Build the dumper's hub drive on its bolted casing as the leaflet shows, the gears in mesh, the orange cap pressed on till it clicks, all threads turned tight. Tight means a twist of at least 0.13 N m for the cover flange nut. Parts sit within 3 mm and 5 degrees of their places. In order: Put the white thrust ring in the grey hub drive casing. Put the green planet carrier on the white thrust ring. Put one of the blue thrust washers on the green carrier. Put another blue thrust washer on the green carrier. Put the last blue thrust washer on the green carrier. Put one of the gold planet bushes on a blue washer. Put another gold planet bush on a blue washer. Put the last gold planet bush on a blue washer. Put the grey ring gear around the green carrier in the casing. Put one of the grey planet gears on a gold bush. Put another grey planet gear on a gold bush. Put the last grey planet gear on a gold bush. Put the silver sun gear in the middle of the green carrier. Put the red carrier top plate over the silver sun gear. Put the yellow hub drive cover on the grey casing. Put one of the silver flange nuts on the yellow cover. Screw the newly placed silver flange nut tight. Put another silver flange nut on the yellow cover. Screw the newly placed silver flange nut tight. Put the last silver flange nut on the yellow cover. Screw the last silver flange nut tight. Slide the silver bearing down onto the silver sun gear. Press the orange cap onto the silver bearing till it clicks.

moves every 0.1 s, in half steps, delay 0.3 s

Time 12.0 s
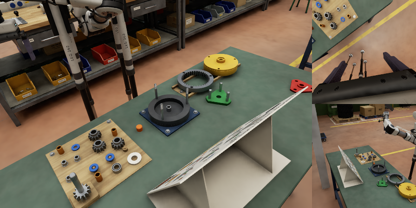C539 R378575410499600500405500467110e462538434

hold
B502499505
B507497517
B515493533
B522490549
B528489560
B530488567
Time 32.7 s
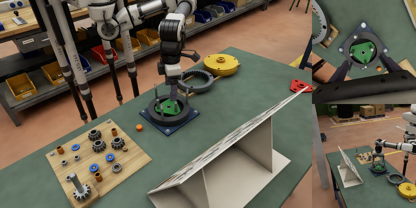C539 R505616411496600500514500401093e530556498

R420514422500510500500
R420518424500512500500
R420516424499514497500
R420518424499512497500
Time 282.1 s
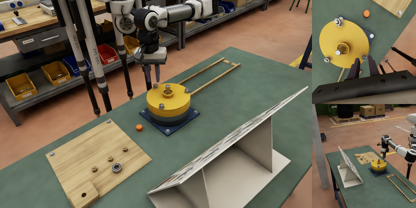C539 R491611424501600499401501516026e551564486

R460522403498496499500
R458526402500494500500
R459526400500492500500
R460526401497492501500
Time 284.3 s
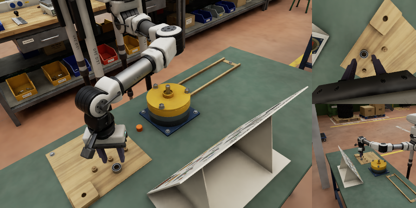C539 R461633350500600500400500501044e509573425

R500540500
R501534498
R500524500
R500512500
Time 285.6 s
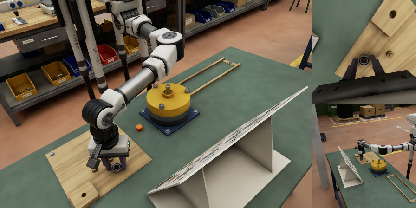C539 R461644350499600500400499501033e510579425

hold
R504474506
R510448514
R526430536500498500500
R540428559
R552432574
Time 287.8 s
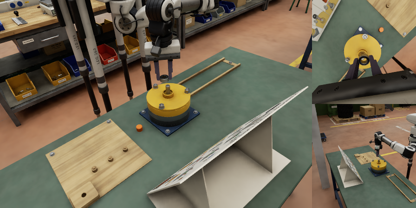C539 R504601413500600500400500498031e551560489

hold
hold
hold
hold
hold
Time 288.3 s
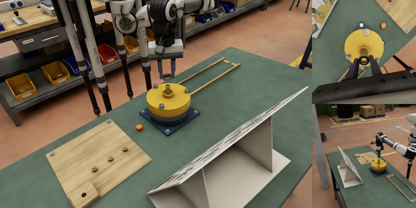C539 R505602415500600500400500498031e552560490

R500516500498500499500
R500530500
R500532500
R500524500
R500518500
R500516500
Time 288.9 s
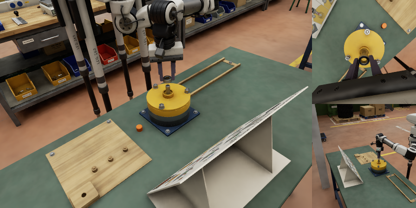C539 R505605415500600500400500498031e552562490

R500518500
R500516500
R499516502
hold
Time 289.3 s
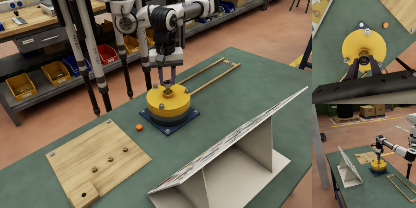C539 R505610415500600500400500498031e552564491

R500514500
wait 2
R500508500
R500502500502500501511
hold
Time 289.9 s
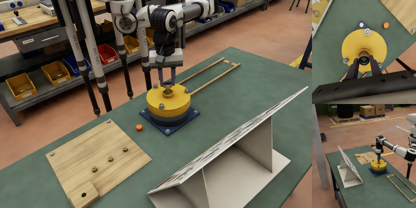C539 R505610415500600499400500498031e552565491

hold
hold
hold
hold
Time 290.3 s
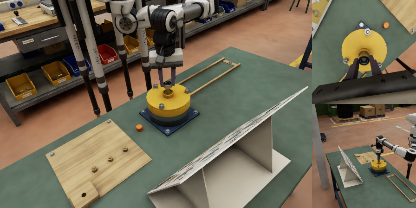C539 R505610415500600499400500498031e552565491

R500496500
R502484501
R502476501
R500482500
hold
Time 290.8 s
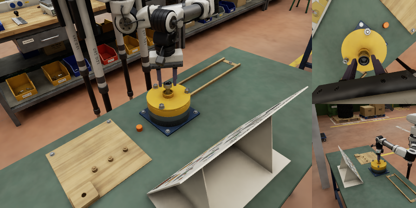C539 R505610415500600500400500498042e552565490

hold
R500500500500500500479
hold
hold
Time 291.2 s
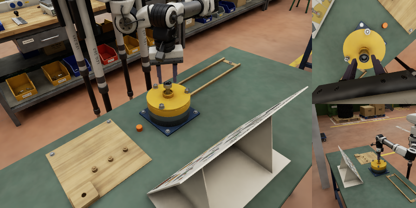C539 R505607415500600500400500498042e552563490

hold
hold
hold
hold
hold
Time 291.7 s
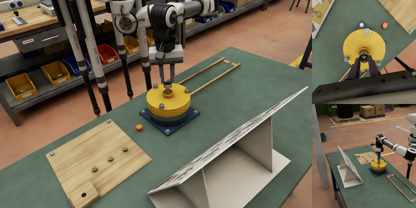C539 R505607415500600500400500498021e552563490

R500504500
R498510499
R498516499
R500520500
R500524500
R500534500
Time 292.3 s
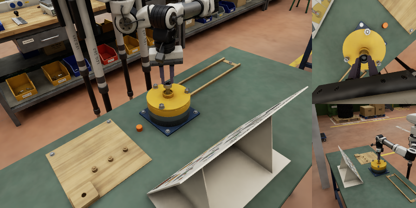C539 R505608415500600500400500498021e552563490

R500538500
R500538500
R500538500
R500538500
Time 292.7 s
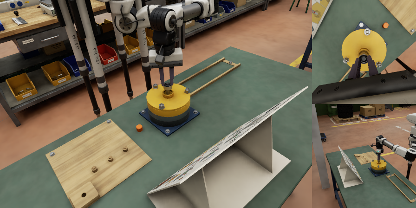C539 R505611415500600499400500498021e552564490

R500538500
R500536500
R500530500
hold
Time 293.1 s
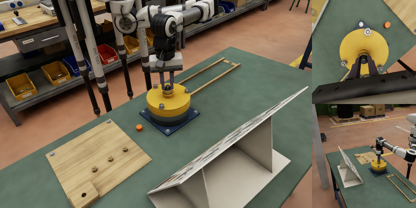C539 R505615415500600499400500498021e553567490

hold
R500526500
R500528500
R500530500
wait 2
R500504500
R500480500
R500452500500494500500
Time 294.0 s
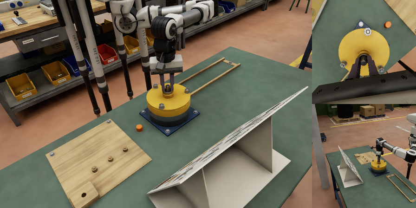C539 R505616415500600499400500498021e553568491

R496436499500482500515
R486450491500452500500
R471474478500420500500
R454502466500402500500
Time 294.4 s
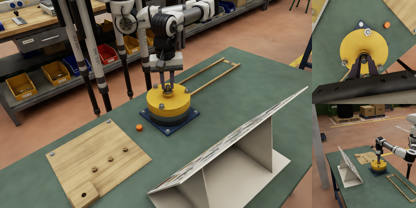C539 R505612415500600500400500497021e552565491

R438522459498396499500
R427540451498394499500
R424552448497392501500
R431560453497392501500
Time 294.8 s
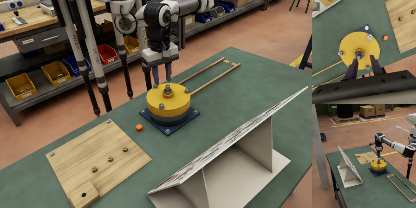C539 R499606411500600500414500449036e550557484

R440564459499394502500
R452568468499396502500
R462572475497400501500
R476566484498418499500
